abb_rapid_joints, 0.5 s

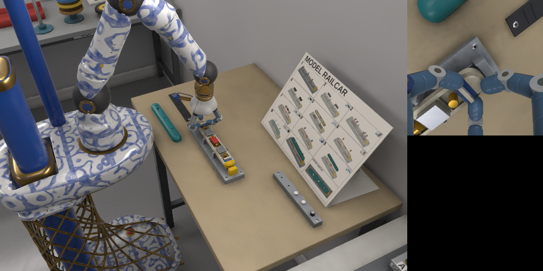R joints 26 21 12 130 17 33 -55, 398 -36 55, 3 24 -97, 91 40 12, 23, tips 0 -23 133, 13 8 131, -17 10 134. Torso joints 581. Base. Camera -10 -1011 950, 29 68 -67, 91 -42 -3
MoveAbsJ [26.4,21.2,11.7,129.6,17.2,33.0,-54.9], vmax, fine, tool0;
g_MoveTo 22.9;
Set_thumb [0.0,-23.0,132.9];
Set_index [13.4,7.6,130.6];
Set_middle [-17.1,10.4,133.6];
Set_torso [580.7];
Set_base [0.0,0.0,0.0];

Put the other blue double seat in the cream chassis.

g_MoveTo 28.2;
Set_thumb [0.0,-26.2,133.2];
Set_index [15.9,9.1,130.6];
Set_middle [-19.7,11.9,133.7];
Set_base [0.0,-0.1,0.0];
